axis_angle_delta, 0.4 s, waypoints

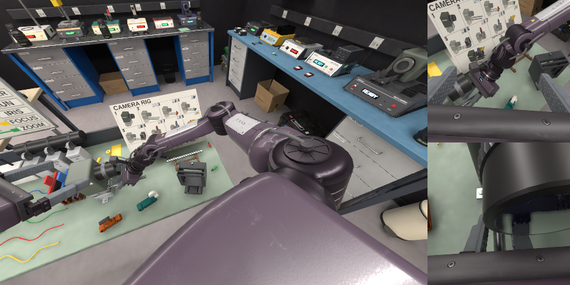R 596 52 56, 32 69 -64, 91 -42 0, 26. L 471 81 365, 34 -78 -53, -92 -38 -3, 110. Base. Camera 109 -54 678, 43 -45 -78, -72 -69 0

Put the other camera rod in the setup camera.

right position: -0.1 -0.2 0.2; rotation: 0.00 -0.41 -0.91 0.1; gripper: 3.0
left position: 0.0 0.0 0.0; rotation: 0.45 -0.89 0.04 0.1
base: 0.0 0.0 0.0
